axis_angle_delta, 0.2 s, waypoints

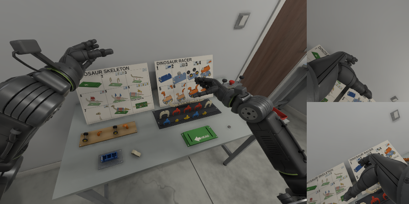R 495 -265 291, 48 82 -30, 87 -45 17, 81, tips 13 -10 103, 18 89 104, 3 90 105, -11 90 102, -24 88 86. L 493 62 468, 52 -85 11, -85 -52 2, 81, tips 13 10 103, 18 -89 104, 3 -89 105, -11 -90 102, -24 -88 86. Base. Camera 135 -16 576, 72 -14 -68, -18 -98 0

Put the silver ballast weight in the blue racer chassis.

right position: 0.2 0.2 -1.3; rotation: -0.80 0.20 0.57 11.5; index: 0.0 0.0 0.0; middle: 0.0 0.0 0.0; ring: 0.0 0.0 0.0
left position: 0.0 0.0 0.0
